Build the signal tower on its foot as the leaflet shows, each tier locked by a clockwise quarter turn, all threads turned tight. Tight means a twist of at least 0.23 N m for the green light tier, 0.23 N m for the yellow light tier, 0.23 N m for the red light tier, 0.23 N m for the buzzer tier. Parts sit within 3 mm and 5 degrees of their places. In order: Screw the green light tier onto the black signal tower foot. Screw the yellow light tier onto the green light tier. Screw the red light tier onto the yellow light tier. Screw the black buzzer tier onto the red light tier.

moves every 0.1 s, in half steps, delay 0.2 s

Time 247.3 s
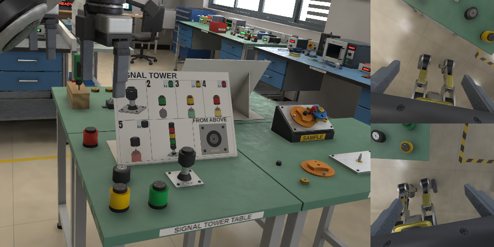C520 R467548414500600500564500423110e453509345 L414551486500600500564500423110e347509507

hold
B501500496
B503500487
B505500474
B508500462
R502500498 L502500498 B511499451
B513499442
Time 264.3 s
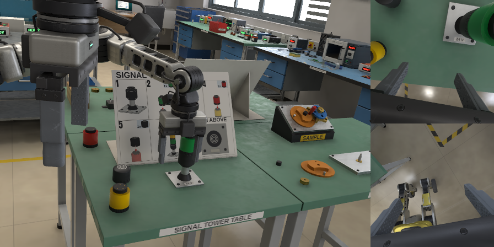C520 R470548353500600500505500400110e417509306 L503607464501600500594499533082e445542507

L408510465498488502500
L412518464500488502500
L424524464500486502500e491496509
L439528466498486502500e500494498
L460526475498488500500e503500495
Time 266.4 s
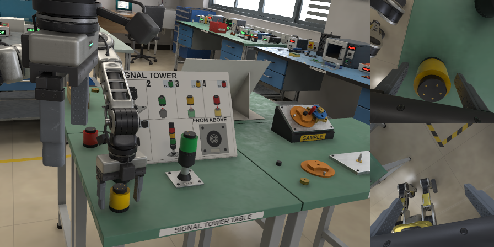C520 R470548353500600500505500400110e417509306 L473632450500600500586500551082e444549510

hold
L500500500
hold
L500498502
L505484505500500500494
L514464512500498500500
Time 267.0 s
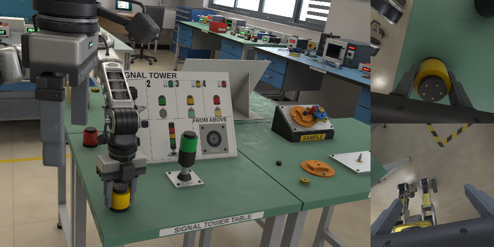C520 R470548353500600500505500400110e417509306 L473631450500600500586500551049e444549510

L526440527500494500500e482470515
L536422539500490500500e475462520
L545416548500488500500
L552422555500488500500
L557430560502488500500
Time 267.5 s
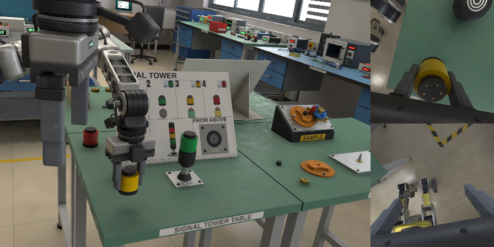C520 R470548353500600500505500400110e417509306 L480617457500600500583500556049e439541514

L559436562502486500500
L560436564500486500500
L562438566500488500500
L564442568502488500500
L564452568502488500500
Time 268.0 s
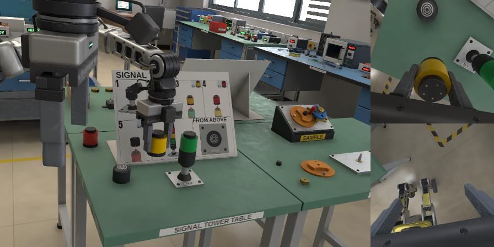C520 R470548353500600500505500400110e417509306 L496598474500600499575501566049e437537515

L562474566502488500500
L557496560502488498500
L542512542502488498500
L524518525502488500500
L510512511502492500500
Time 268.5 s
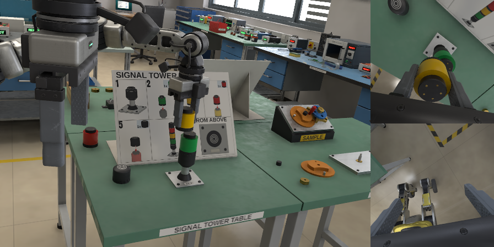C520 R470548353500600500505500400110e417509306 L512590492500600500567500574049e443538509

hold
hold
hold
L502506500
L502510500
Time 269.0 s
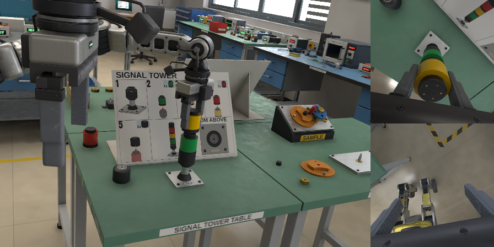C520 R470548353500600500505500400110e417509306 L514592494500600500564500577049e444539508

L500514500
L500516500
L500514500
L500514500500504500500
L500508500500528500500
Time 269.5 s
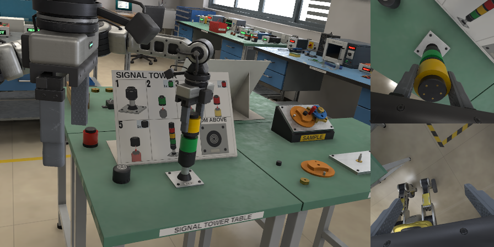C520 R470548353500600500505500400110e417509306 L515595494500600500564500577049e444541508

L502502500500558498500
L502502500500584498500e498500502
L502502500500600500500
L502502500500606500500
L500502500498606498500
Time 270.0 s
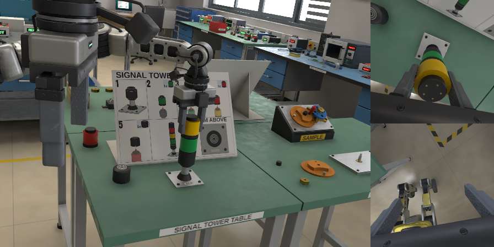C520 R470548353500600500505500400110e417509306 L514596494500600500593500537049e444542508

L500502500498600500500
L502502500500590500500
L502502500500574500500
L502502500498558500500
L500500500498542500500
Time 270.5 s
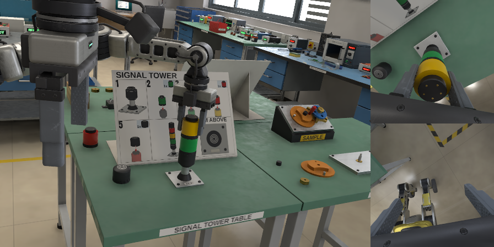C520 R470547353500600500505500400110e417509306 L514596494500600500586500448049e444544509

L500500500500530500500
hold
L500500498500508500500
L500500498500506500500
hold
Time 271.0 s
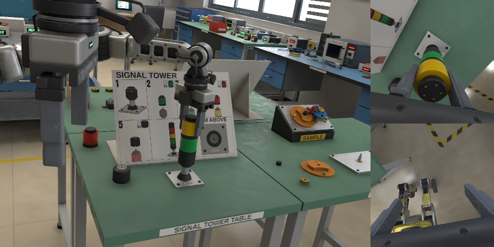C520 R470548353500600500505500400110e417509306 L514596494500600500568500427049e444544509

hold
L502500500500502500534
hold
hold
hold
